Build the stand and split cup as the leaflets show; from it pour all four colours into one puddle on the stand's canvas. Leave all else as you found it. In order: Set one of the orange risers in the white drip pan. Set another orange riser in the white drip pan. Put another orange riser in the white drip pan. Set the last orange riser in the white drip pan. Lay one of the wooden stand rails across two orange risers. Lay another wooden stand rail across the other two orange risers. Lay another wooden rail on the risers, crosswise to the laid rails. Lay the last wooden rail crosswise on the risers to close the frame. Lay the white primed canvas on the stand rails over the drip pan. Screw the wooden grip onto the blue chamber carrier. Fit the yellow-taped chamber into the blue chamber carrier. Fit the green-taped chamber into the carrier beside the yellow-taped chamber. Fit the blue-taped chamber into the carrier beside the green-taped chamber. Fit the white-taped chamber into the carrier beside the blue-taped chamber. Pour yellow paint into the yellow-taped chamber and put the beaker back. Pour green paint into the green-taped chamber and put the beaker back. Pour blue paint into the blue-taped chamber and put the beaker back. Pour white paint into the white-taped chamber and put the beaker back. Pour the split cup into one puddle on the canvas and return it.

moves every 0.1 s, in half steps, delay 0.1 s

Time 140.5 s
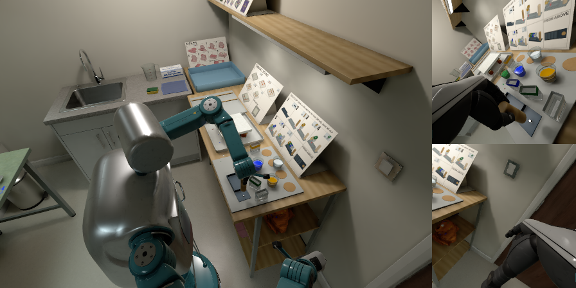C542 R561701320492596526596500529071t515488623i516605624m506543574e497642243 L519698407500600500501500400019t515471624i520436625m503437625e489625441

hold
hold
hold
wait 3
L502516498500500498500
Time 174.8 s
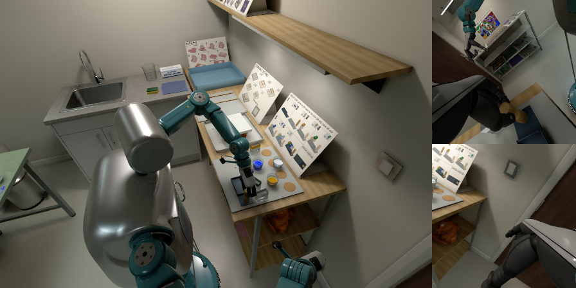C542 R561701320492596526596500529071t515488623i516605624m506543574e497642243 L522710400500600500469500595019t516472624i521437625m503439625e472637473

L499508504500588500500
L499510504500608502500
L500508502500616502500
L500508502500608500500e560520416
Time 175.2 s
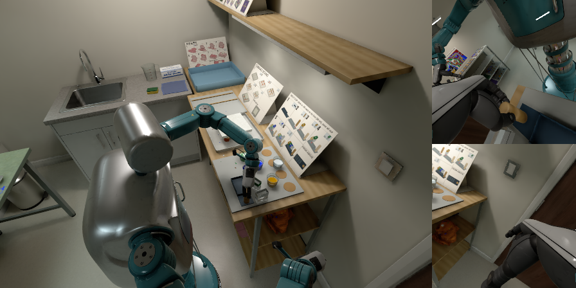C542 R561701320492596526596500529071t515488623i516605624m506543574e497642243 L522711401500600500538500592019t516472624i521437625m503439625e480650464

L500508502500588500500e546506428
L500508500500562500500e532502445
hold
L500508500502510500500
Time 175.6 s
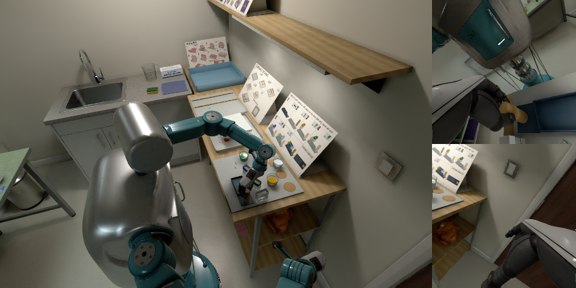C542 R561701320492596526596500529071t515488623i516605624m506543574e497642243 L522711401500600500575500566019t516472624i521437625m503439625e486650453

hold
hold
L500506500t500482495i500511497m501506498
Lt500497500i500502500m500501500
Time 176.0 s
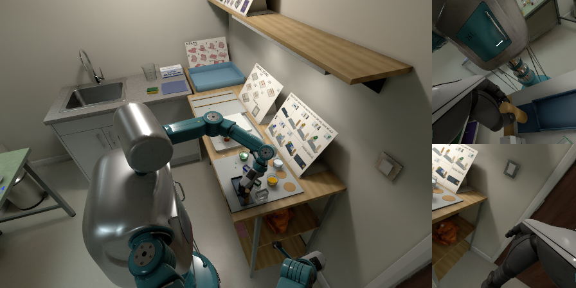C542 R561701320492596526596500529071t515488623i516605624m506543574e497642243 L522711401500600500575500566019t516472624i521437625m503439625e487650453

L500504500t500501500i500499500m500499500
Lt500501500i499499500m500499500
L500502502t500501500i500498500m500498500
L500500502500496500500t500502500i500498500m500497500
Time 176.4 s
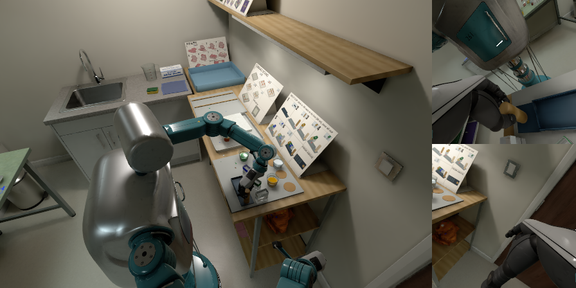C542 R561701320492596526596500529071t515488623i516605624m506543574e497642243 L522711401500600500575500566024t516475624i521435625m503437625e487650453

L500498500500478500500t500506500i500493500m500491500
L500500500500454500500t499505500i500493500m500491500
L500500500498424500500t499502500i500496500m501494500e460496565
L500500500498400500500
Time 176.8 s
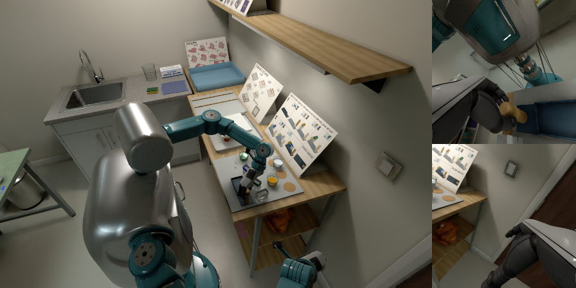C542 R561701320492596527596500529071t515488623i516605624m506543574e497642243 L522711401500600501552499586036t515479624i521428625m504428625e482650460

L500500500500388500500e439476579
L500500500500390500500e446460562
L500498500498406500500e461442539
L500498498498424500500
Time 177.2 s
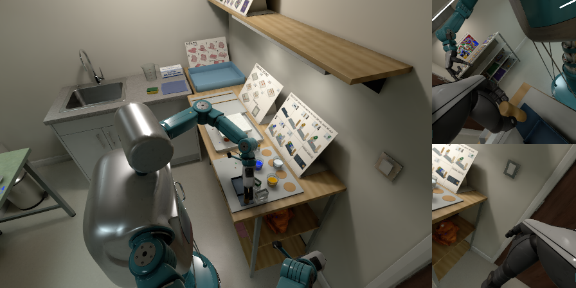C542 R561701320492596526596500529071t515488623i516605624m506543574e497642243 L522711401500600501480499598035t515479624i521428625m504428625e472642473

L502500500498434500500
L500502500498438500500
L498500500500440500500e494472501
L498498498500442500500
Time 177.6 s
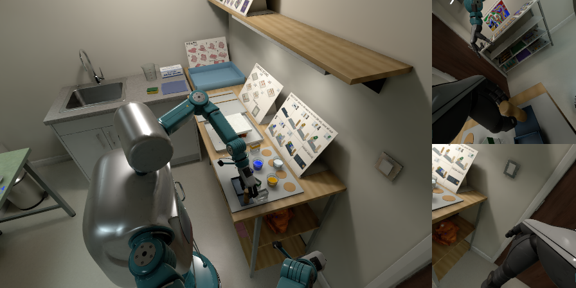C542 R561701320492596526596500529071t515488623i516605624m506543574e497642243 L522711401500600501439499579035t515479624i521428625m504428625e470632473

L502500500498440500500
L502500500500432500500
L502500500500414500500
L504498499500400498500e535534470
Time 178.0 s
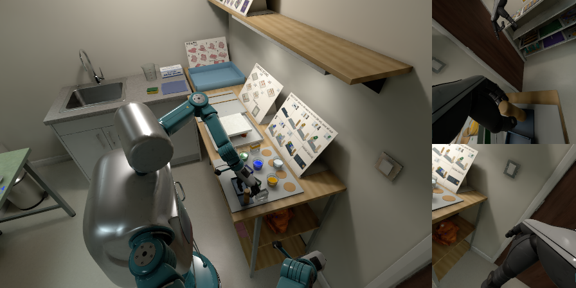C542 R561701320492596526596500529071t515488623i516605624m506543574e497642243 L522711401499600501409499541035t515479624i521428625m504428625e471638474

L504498499498390498500
L502500498500386498500e561524431
L500500500500386500500
L500500500500386500500e557522412
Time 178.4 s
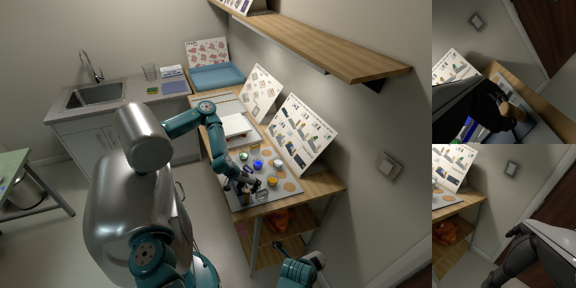C542 R561701320492596526596500529071t515488623i516605624m506543574e497642243 L522710401500600499407500464035t515479624i521428625m504428625e482644461

L500502500502386500500e552500407
L500502500502394500500e543490411
L498500500502416500500e528486434
L498500500500442502500e515486458
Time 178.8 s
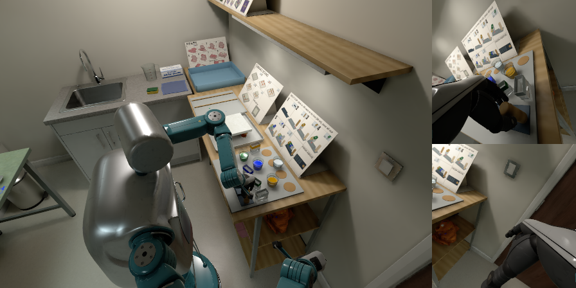C542 R561701320492596526596500529071t515488623i516605624m506543574e497642243 L522711401500600500455500411035t515479624i521428625m504428625e490644445

L500498500500472500500
L500500500500492500500
hold
hold
Lt500498500i500501500m500502500
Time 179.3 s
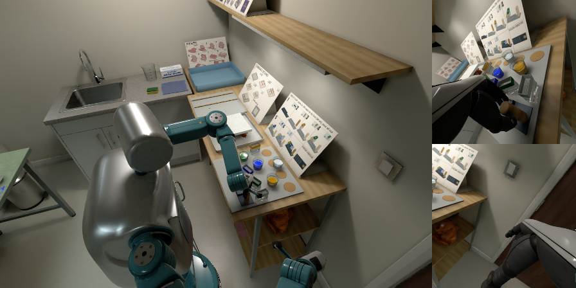C542 R561701320492596526596500529071t515488623i516605624m506543574e497642243 L522711401500600500466500406035t515478624i521429625m504428625e491642442

Lt500495500i500504500m500505500
Lm500505500
Lt500496500i500504500m500505500
Lt500496500i500504500m500505500
Lt500496500i500504500m500505500
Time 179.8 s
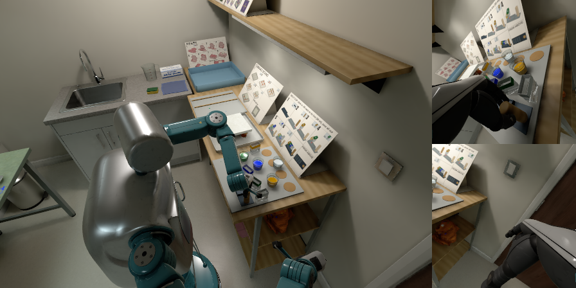C542 R561701320492596526596500529071t515488623i516605624m506543574e497642243 L522711401500600500466500406026t515474624i521433625m504434625e491642442

Lt500501500i500504500m500505500
Lt500499500i500501500m500501500
Lt501489497i500506498m500503498
L500500500t502477493i500512496m500506497
Lt503468488i499519493m500510496
hold
Li499520493
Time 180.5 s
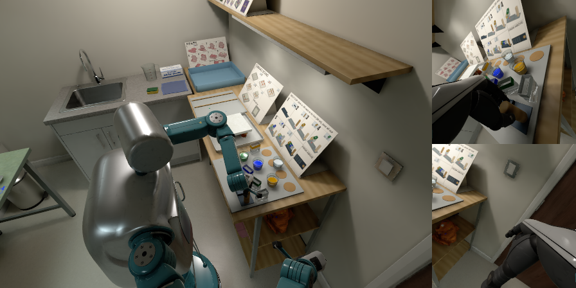C542 R561701320492596526596500529071t515488623i516605624m506543574e497642243 L522711401500600500466500406019t515471624i521436625m504438625e491642442

L500498500m501510496
hold
hold
hold
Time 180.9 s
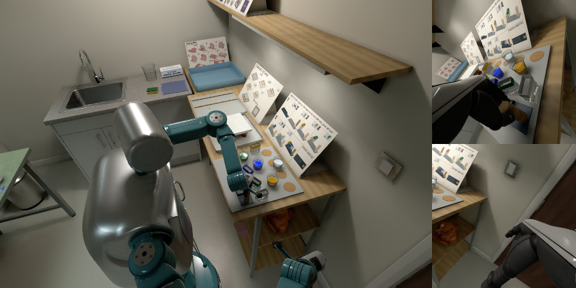C542 R561701320492596526596500529071t515488623i516605624m506543574e497642243 L522710401500600500466500406019t515471624i522436625m504438625e491642442

L500502500500512500500
L500508500500528500500
L500508500500560500500
L502508500500590500500e477472554
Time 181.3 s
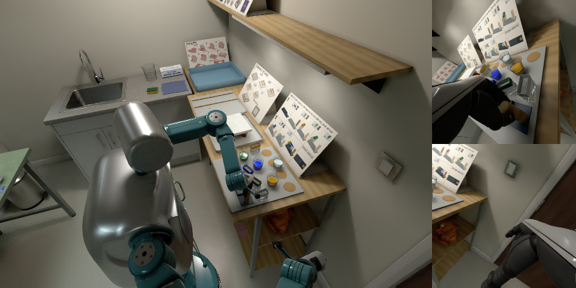C542 R561701320492596526596500529071t515488623i516605624m506543574e497642243 L522711401500600500453500411019t515471624i522436625m504438625e490641445

L502508500500606500500e468466567
L500506500500612502500e455472579
L500506500500612502500
L500508500500612500500e443482580
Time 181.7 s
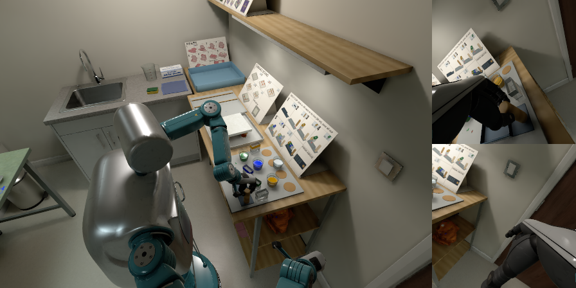C542 R561701320492596527596500529071t515488623i516605624m506543574e497641243 L522711401500600500406500467019t514471624i522436625m504438625e481635461

L498508500500612500500e446476564
L498508500500612502500t505470488e456466544
Re500502500 L498508500500596502500e470470525
L498508500500574500500e486484509
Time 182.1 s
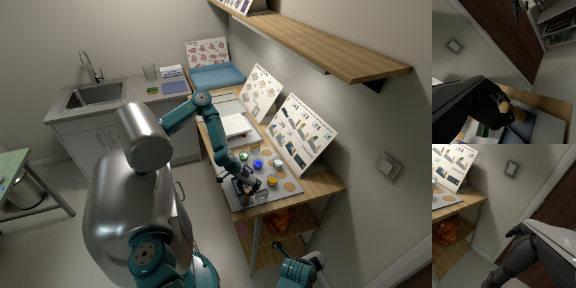C542 R561701320492596526596500529071t515488623i516605624m506543574e497642243 L522711401500600501410500543019t515471624i522436625m504438625e472628470

L500506500500550500500e493494505
Re500500500 L500506500498534502500e497502504
L500508500500526502500e499510504
L500508500500524502500e502510500
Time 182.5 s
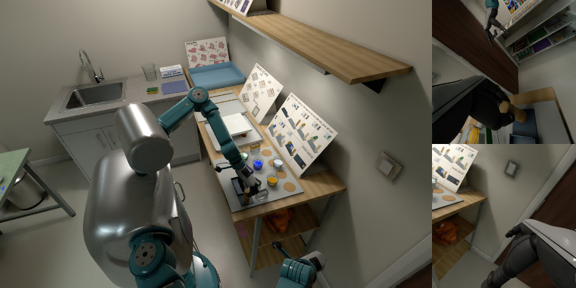C542 R561701320492596526596500529071t515488623i516605624m506543574e497642243 L522711401500600500429500570019t515471624i522436625m504438625e471627471

L498506500500524500500e498518508
L500506500500524500500e498528510
L498506500500524502500
L498506500500524502500
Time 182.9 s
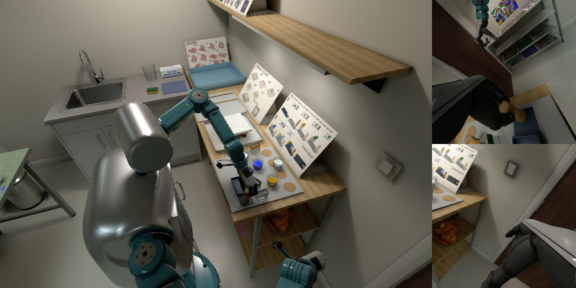C542 R561701320492596526596500529071t515488623i516605624m506543574e497642243 L522711401501600500442500581019t515471624i522436625m504438625e471631473

L498506500500524502500
L498506500500524500500
L498506500500524500500
L498506500500526502500
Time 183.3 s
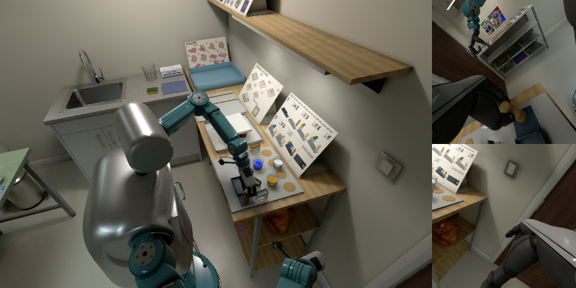C542 R561701320492596526596500529071t515488623i516605624m506543574e497642243 L522711401501600500457501590019t515471624i522436625m504438625e471636474

L498506500500526502500
L498506500500524500500
L498506500502524500500
L498506500502524502500
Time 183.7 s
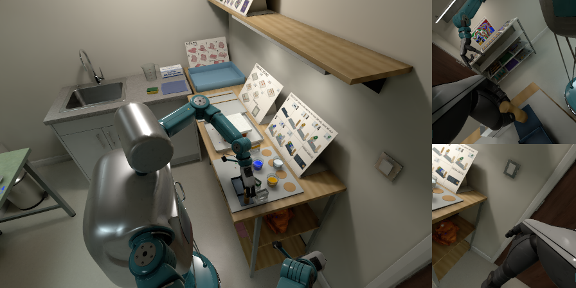C542 R561701320492596526596500529071t515488623i516605624m506543574e497642243 L522711401501600500473501596019t515471624i522436625m504438625e471641473

L498506500500524502500
L498506500500524502500
L498506500500526500500
L498506500500526500500e513510486
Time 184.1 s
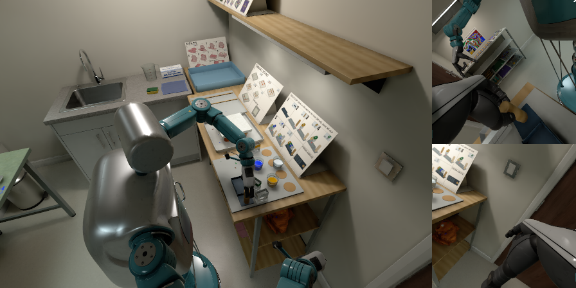C542 R561701320492596526596500529071t515488623i516605624m506543574e497642243 L522711401500600500490500599019t516471624i522436625m504438625e473645472

L498506500500524502500
L498506500502524502500
L496506499502520500500
L496506499500514500500
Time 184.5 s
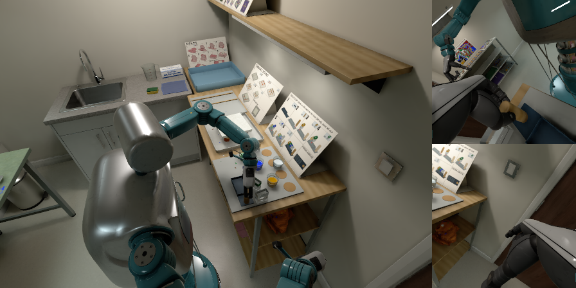C542 R561701320492596526596500529071t515488623i516605624m506543574e497642243 L522711401500600500507500600019t517471624i522436625m504438625e475646469

L496506501500510502500
L500500500500500500500
hold
hold
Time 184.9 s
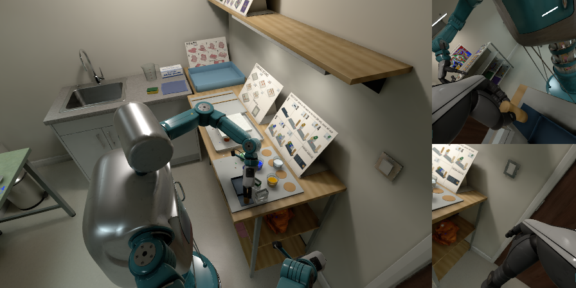C542 R561701320492596526596500529071t515488623i516605624m506543574e497642243 L522711400501600500510500600019t517471624i522436625m504438625e476646469

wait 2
L500500500t501473490i498518493m500508497
L500498500t500487497i499509498m500503499
Lt500501500i501500500m501500500
L500498500i501499500m500499500
Lt500501500i500498500m500498500
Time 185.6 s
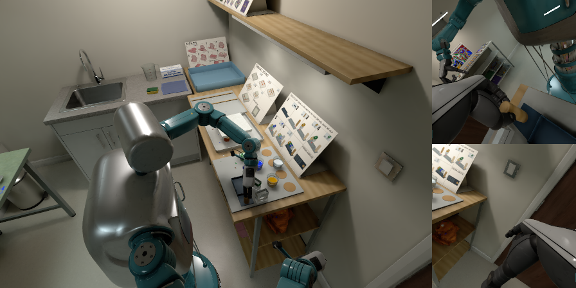C542 R561701320492596526596500529071t515488623i516605624m506543574e497642243 L522711400501600500510500600022t517473625i522435626m505437625e475646469

Lt500501500i500498500m500498500
Lt500503500i500497500m500496500
Lt499508500i500493500m500491500
Lt499506500i499494500
Lt499504500
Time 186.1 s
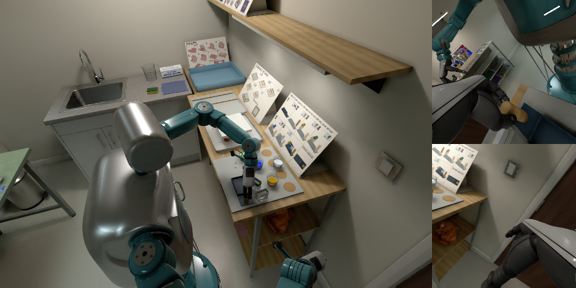C542 R561701320492596526596500529071t515488623i516605624m506543574e497642243 L522710400501600500510500600033t517478625i522429626m504430626e475646469

Lt499499500i499500500m500499500
L500484500t499504500i500496500m500495500
L500462502t499510500i500490500m500490500
L503456513500492500500t499512500i500488500m500488500
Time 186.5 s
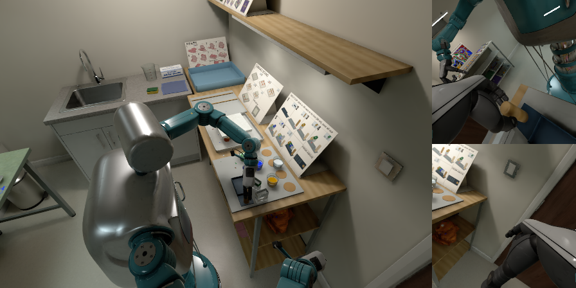C542 R561701320492596526596500529071t515488623i516605624m506543574e497642243 L522708400501600500510500600041t516481625i521425626m504425626e475644470

L507466526500480500500
L510480541500470500500
L512492551500464500500e467484530
L513500556500462500500m500499500e463484531
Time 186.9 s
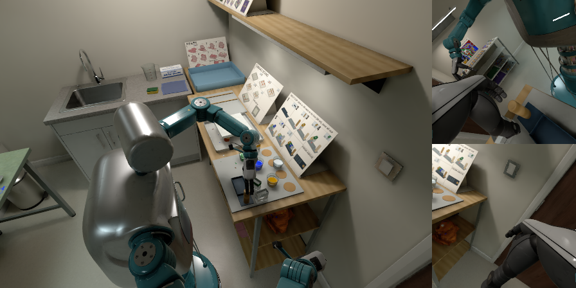C542 R561701320492596526596500529071t515488623i516605624m506543574e497642243 L524702407501600500494500600061t515491625i521415626m504415626e470641475

L513502556500460500500
L515502556500460500500
L515502556500460500500
L513502556500460500500
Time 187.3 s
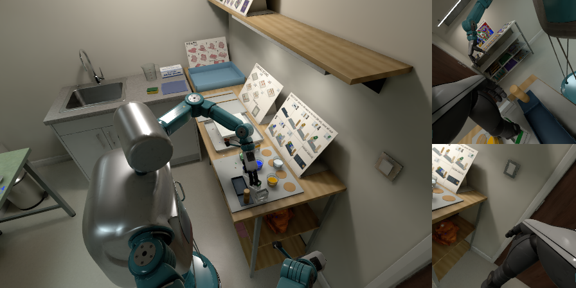C542 R561701320492596526596500529071t515488623i516605624m506543574e497642243 L527702418501600500466500594062t515492625i521415626m504414626e462639481

L513500556500460500500
L513500558500462500500e468486518
L515500558500462500500e475484513
L515500556500460500500
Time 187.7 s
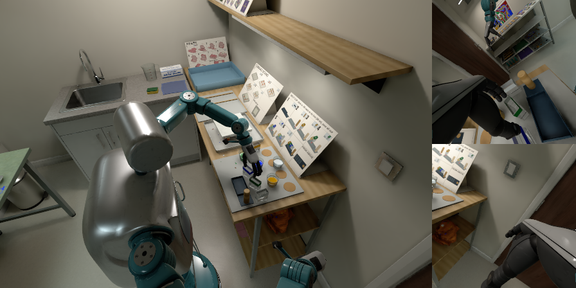C542 R561701320492596526596500529071t515488623i516605624m506543574e497642243 L530702430501600500441501581062t515492625i521415626m504414626e456637485

L513502556500460500500
L513500556500460500500
L513502556500460500500
L515502556500460500500
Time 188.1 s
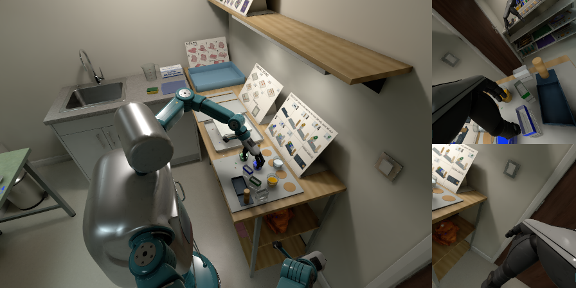C542 R561701320492596526596500529071t515488623i516605624m506543574e497642243 L532703442500600500420501560062t515492625i521415626m504414626e451635487

L515502556502462500500
L515500556502462500500e491488504
L513500556500460500500e492486500
L513500556500460500500e493498505
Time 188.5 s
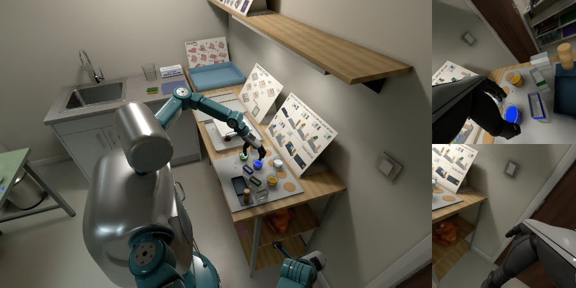C542 R561701320492596526596500529071t515488623i516605624m506543574e497642243 L536703454500600500407500536062t515492625i521415626m504414626e449633487

L515500556500460500500e495506505
L515502558500460500500e497504504
L513502556500460500500e502500500
L513500556500460500500e502498500
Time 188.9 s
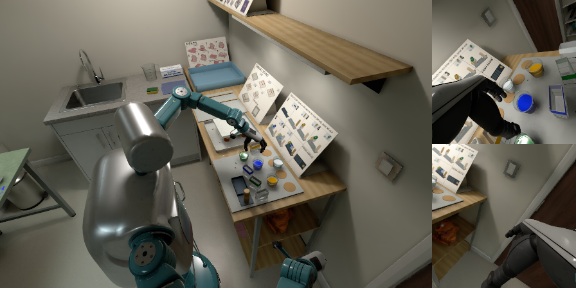C542 R561701320492596526596500529071t515488623i516605624m506543574e497642243 L538703465500600500400500508062t515492625i521415626m504414626e448634488

L515500556502460500500e509498498
L515502556502460500500
L513502556500460500500
L512500549500464498500
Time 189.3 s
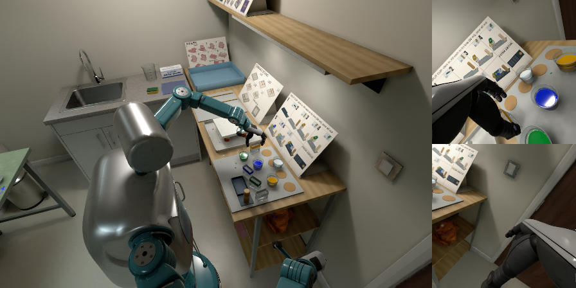C542 R561701320492596526596500529071t515488623i516605624m506543574e497642243 L541703477500600500402500479062t515492625i521415626m504414626e450634487

L512500543500470498500
L508502532500478500500
L506500522500484500500
L502500511502492500500
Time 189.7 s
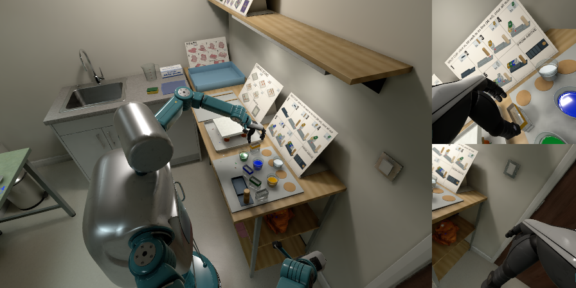C542 R561701320492596526596500529071t515488623i516605624m506543574e497642243 L543703485500600499408500460062t515492625i521415626m504414626e452634486

hold
hold
hold
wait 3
L500520498
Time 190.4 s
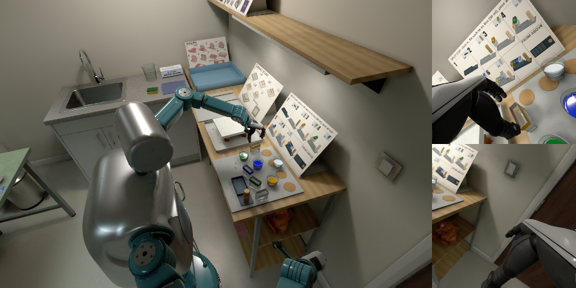C542 R561701320492596526596500529071t515488623i516605624m506543574e497642243 L544703486500600500409500458062t515492625i521415626m504414626e452634486

L503540496500498500500
L502550498
L500548498
L498542500
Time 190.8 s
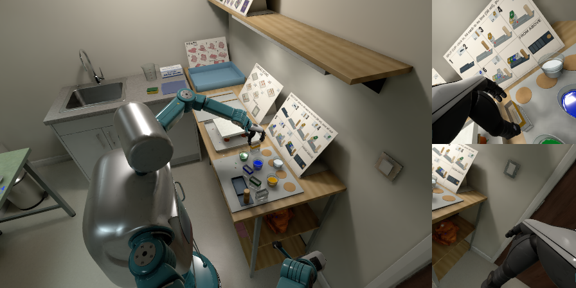C542 R561701320492596526596500529071t515488623i516605624m506543574e497642243 L544711486500600500410500457062t515492625i521415626m504414626e454638486

L500532500e509508496
L500518500
hold
hold
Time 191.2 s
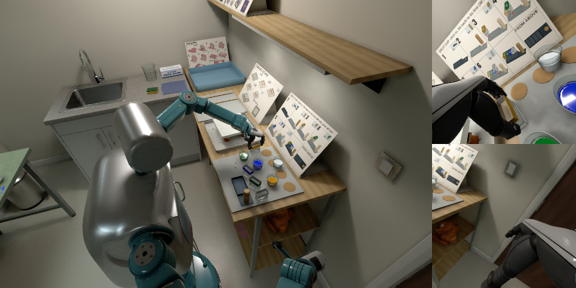C542 R561701320492596526596500529071t515488623i516605624m506543574e497642243 L544717486500600500410500457062t515492625i521415626m504414626e455639485

hold
Lt500496500i500503500m500505500
hold
Lt500496500i500503500m500505500
Lt500496500i500504500m500505500
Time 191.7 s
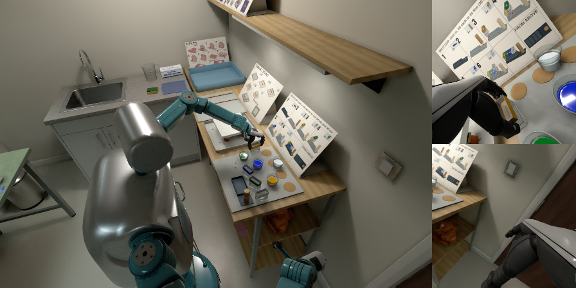C542 R561701320492596526596500529071t515488623i516605624m506543574e497642243 L544717486500600500410500457056t515489625i521417626m504418626e455639485

Lt500496500i500504500m500505500
Lt500501500i500505500m500500499
Lt500500499i500500499m500501500
Lt501487499i500507499m500505499
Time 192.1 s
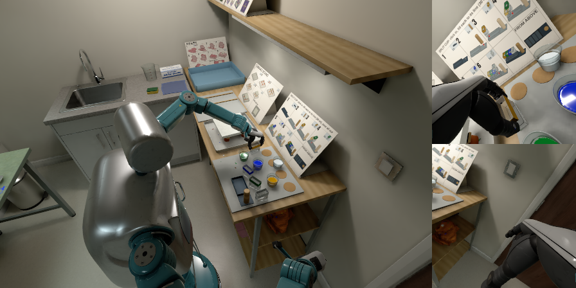C542 R561701320492596526596500529071t515488623i516605624m506543574e497642243 L544717486500600500410500457054t515489625i521421626m504420625e455639485

Lt502472495i500515497m500510498
Lt503464492i499521496m500512497
Lt502466492m500513497
Lt502465491i499523495m500515496
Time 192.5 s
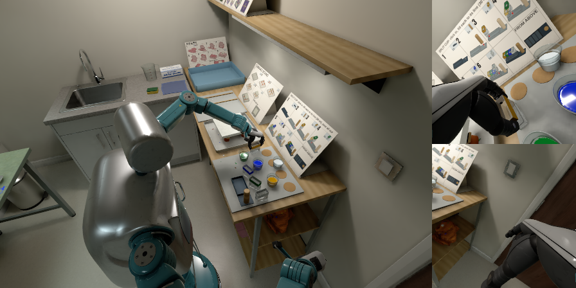C542 R561701320492596526596500529071t515488623i516605624m506543574e497642243 L544717486500600500410500457050t515486624i521421625m504421625e455639485

hold
hold
hold
L500478500
L500452500
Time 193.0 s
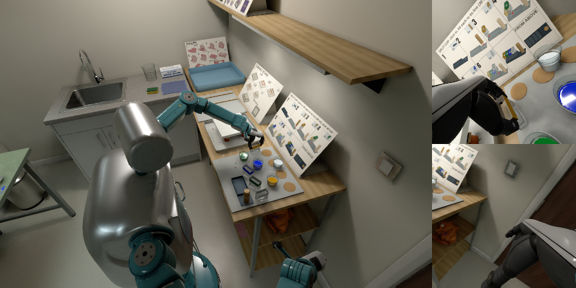C542 R561701320492596526596500529071t515488623i516605624m506543574e497642243 L544717486500600500410500457050t515486624i520421625m504421625e455639485

L500422500
L499410496
L487420475500502500500e477460503
L472444449500504502500
